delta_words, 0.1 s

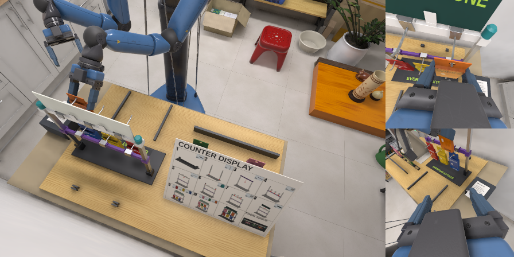R -461 651 661, 38 56 -74, -89 0 -46, 94. L -353 628 431, -27 61 -75, -94 0 34, 64. Base. Camera 1763, 5 88 48, 100 -5 0

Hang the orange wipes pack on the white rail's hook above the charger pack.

R right 0 L left 3 down 1 near 12 tipaway 0 close 2 B500500500
